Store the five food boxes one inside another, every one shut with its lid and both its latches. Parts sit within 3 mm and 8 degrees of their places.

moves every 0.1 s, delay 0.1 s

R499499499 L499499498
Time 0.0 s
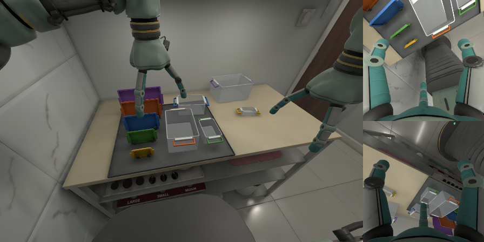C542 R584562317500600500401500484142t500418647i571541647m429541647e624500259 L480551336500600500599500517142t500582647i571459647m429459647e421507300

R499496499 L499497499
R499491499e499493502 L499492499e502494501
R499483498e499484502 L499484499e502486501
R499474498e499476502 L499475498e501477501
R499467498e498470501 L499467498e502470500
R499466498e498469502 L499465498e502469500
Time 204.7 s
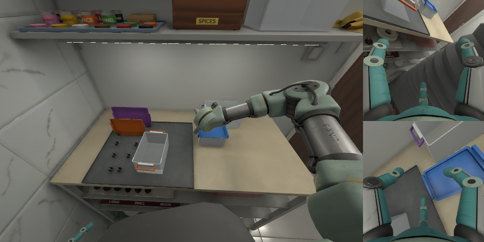C542 R527621386507571570542562434091t500447646i546527647m454526646e585550328 L439631260569532564544410498142t500582647i571459647m429459647e414602154

R517494506489520512500
R517495507490520511500
R517497507490521511500
R518498507490521510500
R518499507490521509500
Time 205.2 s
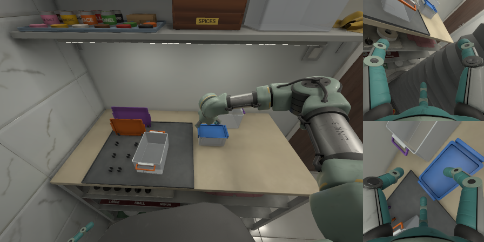C542 R534620388511581557512556418091t500447646i546527647m454526646e587547327 L439631260569532564544410498142t500582647i571459647m429459647e414602154

R519499507490521509500
R519500507490522508500
R519500507490522508500
R519501508490522508500
R518501508490522508500
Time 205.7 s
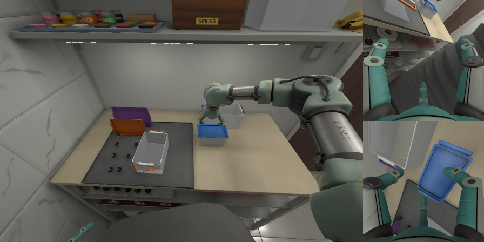C542 R542620391515590541480543412091t500447646i546527647m454526646e587546328 L439631260569532564544410498142t500582647i571459647m429459647e414602154

R518501507491521508500
R517501506491520508500
R516501505493517507500
R513501504494514505500
R508500502496509503500
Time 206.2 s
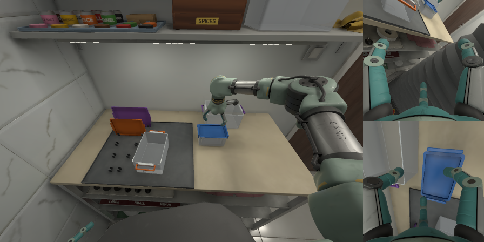C542 R548622394514596524452528417091t500447646i546527647m454526646e585547328 L439631260569532564544410498142t500582647i571459647m429459647e414602154

R504499501
hold
hold
hold
Rt500512500i510506500m490506500
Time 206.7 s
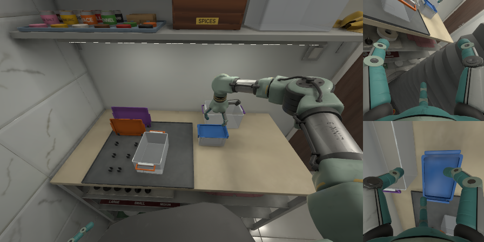C542 R550622395514597520445524420091t500447646i546527647m454526646e584548329 L439631260569532564544410498142t500582647i571459647m429459647e414602154

Rt500520502i509505501m491505501
Rt500518502i508505501m492505501
Rt500528494i507504501m494504501
Rt500530489i507504500m494504500
Rt500528488i507504500m494504500
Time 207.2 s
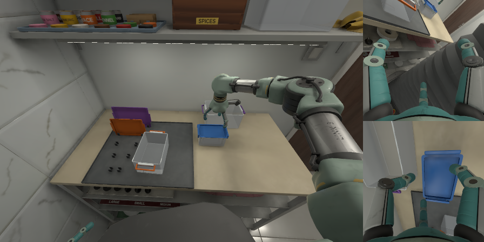C542 R550622395514597520445524420088t500478645i559534648m442533648e584548329 L439631260569532564544410498142t500582647i571459647m429459647e414602154

Rt500522489i507504500m494504500
Rt500520489i507504499m494503500
Rt500518488i505503499m494503499
Rt500515489m495502499
hold
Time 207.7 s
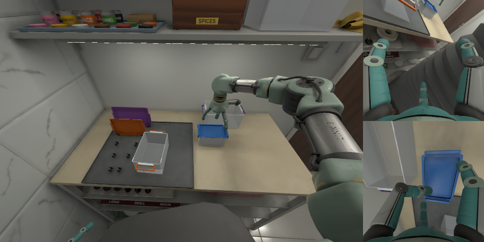C542 R550622395514597520445524420098t500514626i569540647m433539647e584548329 L439631260569532564544410498142t500582647i571459647m429459647e414602154

hold
hold
R501503499
R501508499t500500499
R501512499t500500496
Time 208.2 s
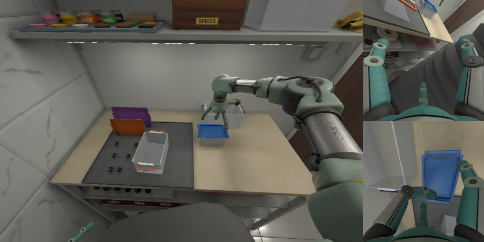C542 R550622395514597520445524420105t500521621i569540647m430540647e584548329 L439631260569532564544410498142t500582647i571459647m429459647e414602154

R500513499
R500509499t500500496
Rt500500497
Rt500500497
hold
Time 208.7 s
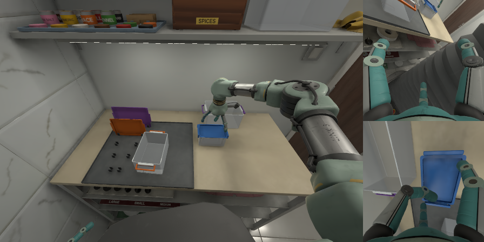C542 R550627395514597520445524420105t500521614i569540647m430540647e584551329 L439631260569532564544410498142t500582647i571459647m429459647e414602154

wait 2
R501507499t500500501e498502500
R501515499
R500521499t500500502
R500522499t500500502
R500520499t500500501
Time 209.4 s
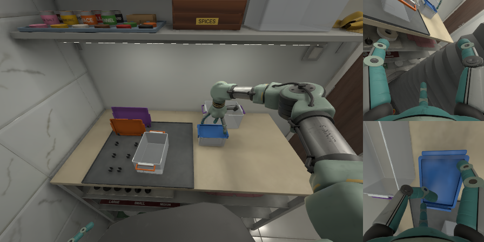C542 R550631395514597520445524420105t500521616i569540647m430540647e583552329 L439632260569532564544410498142t500582647i571459647m429459647e414602154

R501516499t500500498
R501511498t500500497
hold
R501504498
Ri499500500m501501500
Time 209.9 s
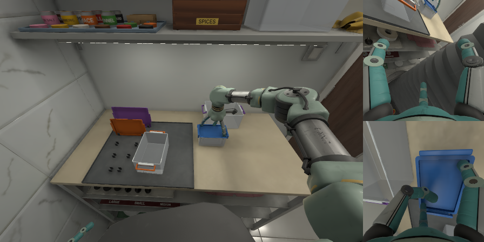C542 R550636395514597519445524420105t500521613i570540647m430539647e582556330 L439632260569532564544410498142t500582647i571459647m429459647e414602155

Rm501502500
Ri498501500m501503500
Ri511507494m488508494
R501504498501499499500t500500501i519511488m481511488
Ri519511488m480510488
R501502498t500500502i520509487m479507487
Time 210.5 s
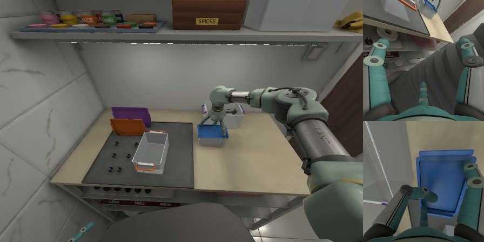C542 R550636395513597520445524420114t500521614i574545644m426545644e582556330 L439632260569532564544410498142t500582647i571459647m429459647e414602155

Ri522505487m478504486
Rt500500502i524502486m478500487
Rt500500504i525499486m476498487
hold
hold
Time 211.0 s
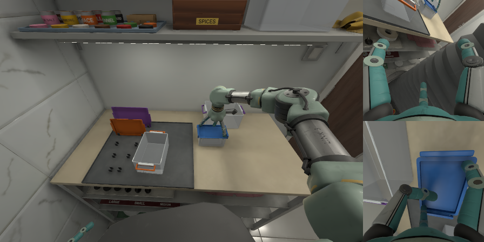C542 R550636395513597520446524420114t500521618i573544644m425544645e582556330 L439632260569532564544410498142t500582647i571459647m429459647e414602155

Ri515504492m491504493
Ri519506489m492503494
Ri521506487
Rt500500501i522505487m488503492
Ri522503487m482503489
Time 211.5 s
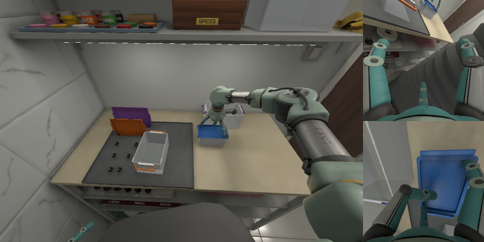C542 R550636395513597520445524420114t500521619i576545643m427544645e582556330 L439632260569532564544410498142t500582647i571459647m429459647e414602154

R502501498i522502487m477504487
R502498498
R502494498
R501491499
R501489499
R501490499
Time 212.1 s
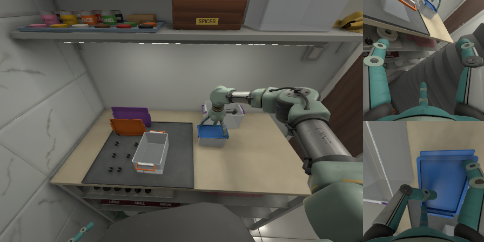C542 R550636395513597520445524420114t500521620i575544643m427544644e583555329 L439632260569532564544410498142t500582647i571459647m429459647e414602154

hold
hold
hold
hold
R491492496500497500500
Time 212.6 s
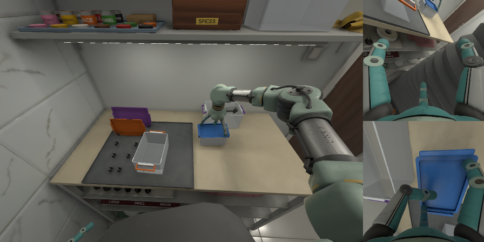C542 R551634395514597520446525420113t500521620i576544643m427544644e583554329 L439632260569532564544410498142t500582647i571459647m429459647e414602154

R480485491499492500500
R465474486499486501500
R454466481498481501500e489479503
R446460478498478501500e486476503
R442459477498476501500e481475504
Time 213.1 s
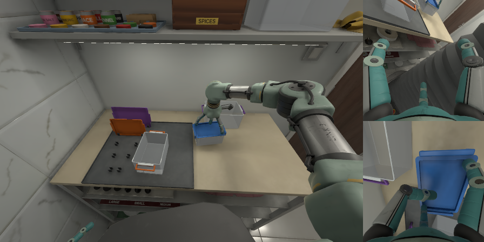C542 R540627391510597521458524412113t500521620i576544643m427544644e582551329 L439632260569532564544410498142t500582647i571459647m429459647e414602154

R441459476498475500500
R441459477498475500500
R441458476498475500500
R442458477498476501500
R442458476498476501500
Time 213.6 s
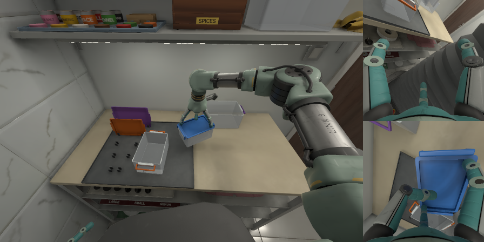C542 R516611382503598521490522403114t500521620i576544643m427544644e574541331 L439631260569532564544410498142t500582647i571459647m429459647e414602154

R442459476498476501500
R442460476498475501500
R442463477499475501500e461483501
R443471477499475501500e460489501
R444480478500475501500e460495501
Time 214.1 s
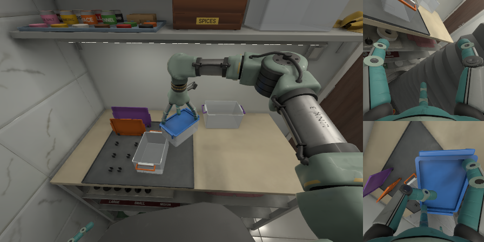C542 R495597374496598519519520404114t500521620i576544643m427544644e561534332 L439631260569532564544410498142t500582647i571459647m429459647e414602154

R446493479500474501500e461506502
R448504479501474501500e464513502
R451514480501474501500e466519502
R452521480502475501500
R453525481502475502500
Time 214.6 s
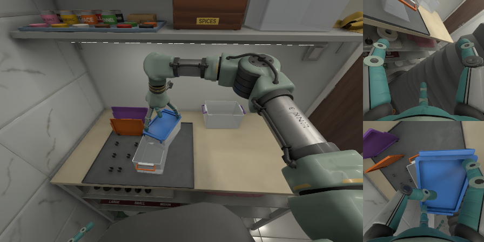C542 R471596366488598517554521418114t500521620i576544643m427544644e547535333 L439631260569532564544410498142t500582647i571459647m429459647e414602154

R455526482503476502500
R462522484502479502500
R471517487502484501500
R483509491
hold
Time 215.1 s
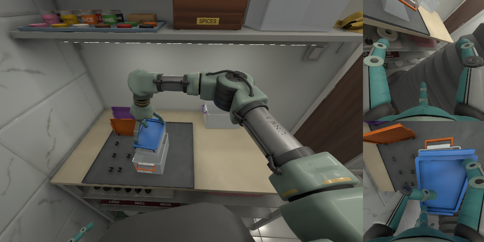C542 R455605360482597515575524438114t500521620i576544643m427544644e535545333 L439632260569532564544410498142t500582647i571459647m429459647e414602154

hold
R501498499500499500500
hold
hold
hold
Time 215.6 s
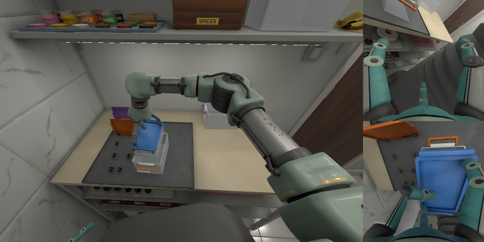C542 R454606359481597515576524440114t500521620i576544643m427544644e533547332 L439632260569532564544410498142t500582647i571459647m429459647e414602154

R504504497
R506510495
R507519495
R505525497
R503529499
R500530500
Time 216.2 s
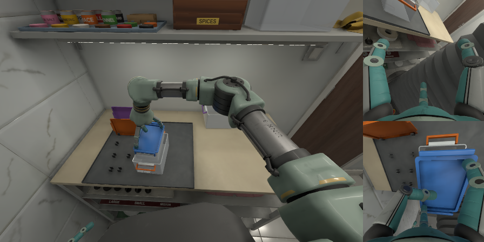C542 R455611358481597515576524440114t500521620i576544643m427544644e535550333 L439632260569532564544410498142t500582647i571459647m429459647e414602154

R499530500
R499530501
R500530501
R500529501
R500524500
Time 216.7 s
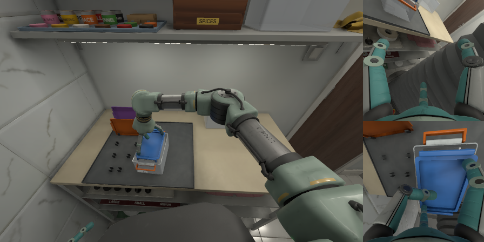C542 R454624359481597515576524440114t500521620i576544643m427544644e534559333 L439632260569532564544410498142t500582647i571459647m429459647e414602154

R500518499
R501512499
R501508499e497503499
R502504499
Ri511505494m483505490
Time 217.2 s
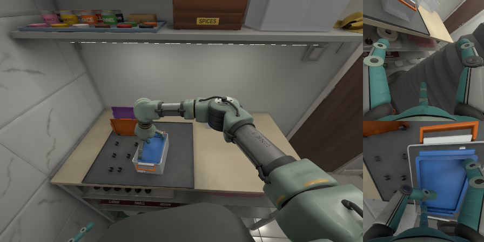C542 R454632359481597515576524440114t500521620i576544643m427544644e533564332 L439631260569532564544410498142t500582647i571459647m429459647e414602154

Rt500500501i513506493m478505487
Ri516506491m477504487
Ri522505486m477502486
Ri524501487m476501486
Ri526499486m476500485
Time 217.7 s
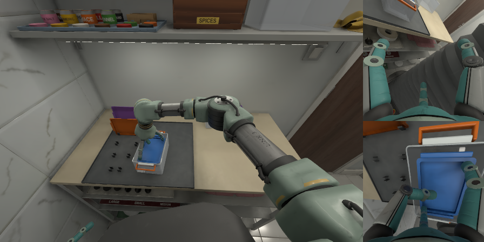C542 R454633359481597515576524440115t500521621i572547644m424546643e533564332 L439631260569532564544410498142t500582647i571459647m429459647e414602154

R501498499
R501497500500501501500
R500497501
R500498502
R500499502
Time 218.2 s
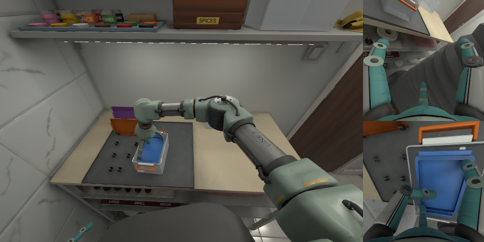C542 R454632359481597515576524440112t500521621i573543645m424541644e533564332 L439631260569532564544410498142t500582647i571459647m429459647e414602154

hold
hold
hold
R502497499
R503496498
R504497497501499500500
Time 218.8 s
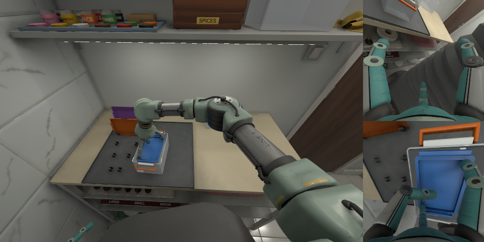C542 R454633360481597515576524439112t500521621i573543645m424541644e532564332 L439631260569532564544410498142t500582647i571459647m429459647e414602154

R504498497
hold
R502499498500500500500
hold
hold
hold
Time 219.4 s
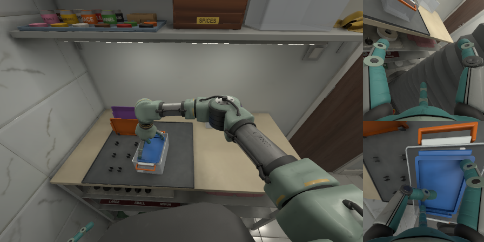C542 R455633360481597515576525440112t500521621i573542645m424540644e533564332 L439631260569532564544410498142t500582647i571459647m429459647e414602154

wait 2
Ri498499503m507502504
Ri496498504m511502506
Ri495497504m512504505
R501499499i496498502m507500503
Ri500500499m498498499
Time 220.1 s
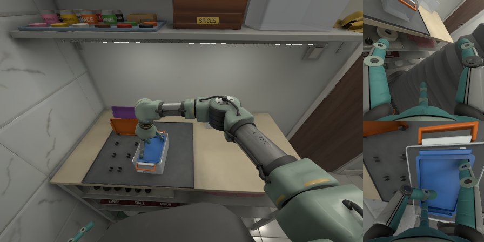C542 R454632359481597515576525440106t500521621i570540648m433544648e533564332 L439631260569532564544410498142t500582647i571459647m429459647e414602154

R502500500i502501498m489498495
Rt500499498m487495494
Rt500500496m492498495
Rt500500497i501501499m501500500
Rt500500497i502501499m506503503
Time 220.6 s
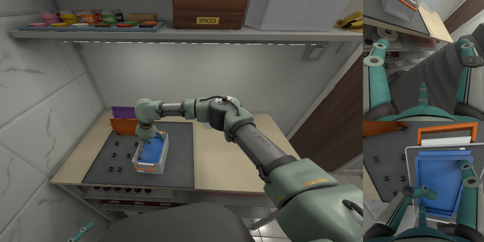C542 R455633360481597515576524440110t500521619i571541647m423539644e533564332 L439631260569532564544410498142t500582647i571459647m429459647e414602154

Rt500500496m508504504
Rt500500498i501500500m504501502
Rt500500501m501499500
Rt500500504m498498499
R501499499t500500503
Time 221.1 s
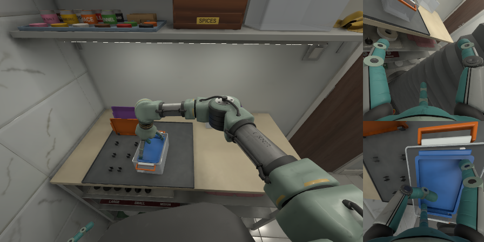C542 R455633360481597515576525440109t500521617i573542646m429542647e533564332 L439631260569532564544410498142t500582647i571459647m429459647e414602154

Rt500500499m499500500
R501497499i499500499
R501491499
R501483499
R501474499i501501500
R501469499t500500501
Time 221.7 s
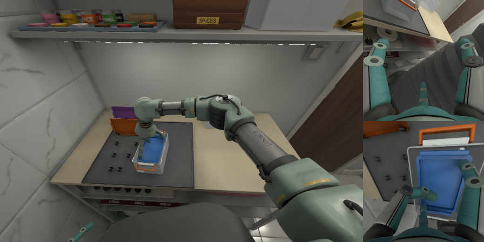C542 R455630360481597515576525440109t500521616i571541646m428542646e533563332 L439631260569532564544410498142t500582647i571459647m429459647e414602154

R501469499t500501500
R502474499t500500498
R502483499t500500497
hold
hold
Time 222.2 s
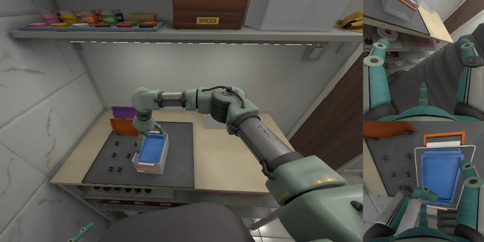C542 R455621360481597515576525440110t500522614i572542646m428542646e534556333 L439631260569532564544410498142t500582647i571459647m429459647e414602154

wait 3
Rt500500501
hold
R502499499t500500502
Rt500500502
Rt500500502
hold
Rt500500498
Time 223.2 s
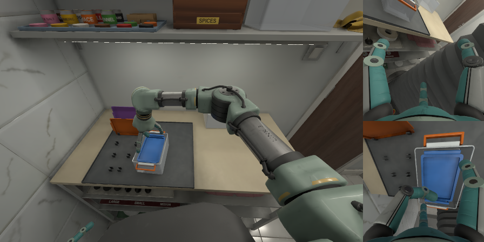C542 R455620360481597515576525440110t500522617i572542646m428542646e534556333 L439631260569532564544410498142t500582647i571459647m429459647e414602154

Rt500500497
B501501501
B504504510
B509509524
B514515541
Rt500500501 B519521555
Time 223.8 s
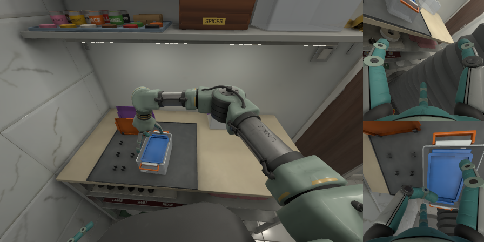C542 R454620360480597515576525440110t500522614i572542646m428542646e535556333 L438631261569533564544410498142t500582647i571459647m429459647e412602156

B523526566
Rt500500501 B525528572
R499498498t500500501 B525529573
Rt500500502 B524527570
B521524563
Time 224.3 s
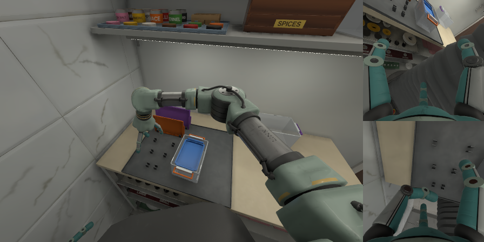C542 R455621359481597515576524440110t500522616i572542646m428542646e539556330 L439631260569532564544410498142t500582647i571459647m429459647e414602155

B517520552
Rt500500498 B513514537
Rt500500497 B507507520
hold
hold
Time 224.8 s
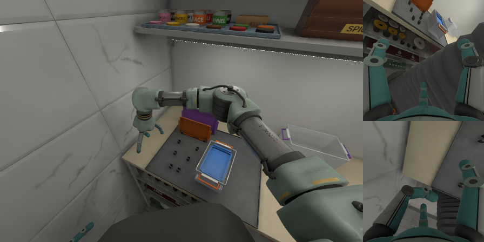C542 R456620359481597515576524440110t500522615i572542646m428542646e537556332 L440631260570532564544410498142t500582647i571459647m429459647e416602153

hold
hold
hold
Rt500500501
hold
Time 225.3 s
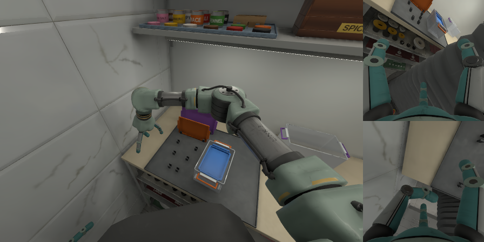C542 R455620360481597515576524440110t500522614i572542646m428542646e534556333 L439631260569532564544410498142t500582647i571459647m429459647e414602154

Rt500500502
hold
Rt500500502
Rt500500501
Rt500500498
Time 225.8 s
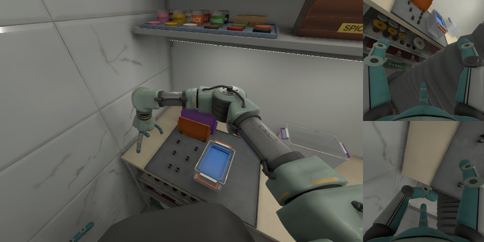C542 R455620360481597515576525440110t500522617i572542646m428542646e534556333 L439631260569532564544410498142t500582647i571459647m429459647e414602154

Rt500500497
R502498500500502500500t500483516i494496501m506497500
R506498501498509501500t500454532i488493501m512493501
R512498504496519502500m510494500
R519497508494533504500i491495500m509495500
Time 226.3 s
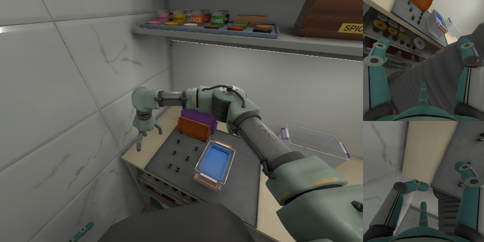C542 R455620360481597515573524436086t500492641i563537647m437537647e534556333 L439631260569532564544410498142t500582647i571459647m429459647e414602154

R524497511492545505500t500460503i491495499m509495499
R527496513490553505500t500469500i491495500m509495500
R529496513489557506500t500487499i491494500m510494500
R529496513489558506500t500511498i490494500m510494500e515484501
R530496513490558506500t500512499i490494500m510494500
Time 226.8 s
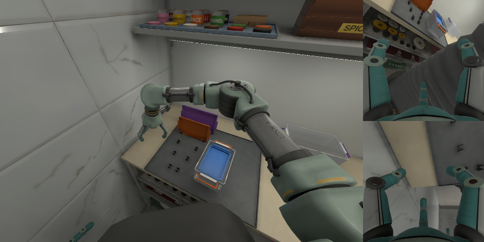C542 R464619365484598515519517403092t500453647i550529647m451529647e540552334 L439631260569532564544410498142t500582647i571459647m429459647e414602154

R530497514490558505500t500512500i490494500m510494500
R530496514491559505500t500512500i490494500m510494500
R530496514491559505500t500512500i490494500m510494500
R530496514492559505500t500506500i489494500m511494500
R530496514492559504500t500503500i489494500m511494500e509485499
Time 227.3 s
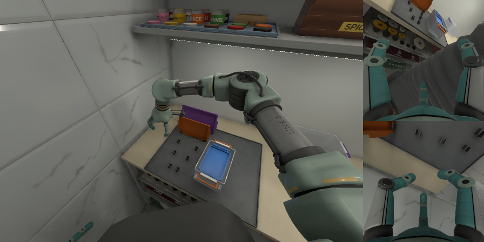C542 R476618370488598513443504418054t500474647i535520647m466520647e545546334 L439630260569532564544410498142t500582647i571459647m429459647e414602154

R530496514493559504500i489494500m511494500e507484499
R529497514493559504500t500505498i495497498m505497498e506484498
R529497514494559504500t500515494i484491492m516491492
R530497514494559504500t500502499i496498499m504498499
R530496514495559504500t500506497i489494496m511494496
